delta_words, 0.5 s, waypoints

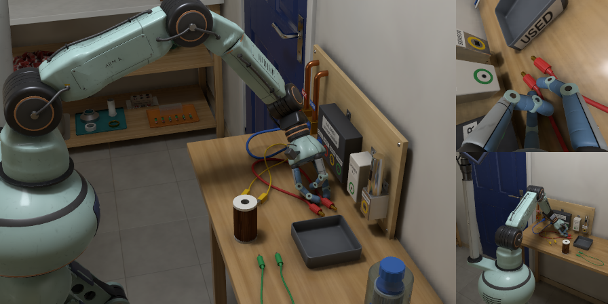R 207 895 1210, 34 71 -61, -45 69 56, 24, tips 0 26 111, 15 9 147, -15 9 147. Base. Camera 920, -2 53 85, 100 3 0

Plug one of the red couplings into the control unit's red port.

R right 1 down 6 near 1 tipaway 0 open 1i500500500m499501500
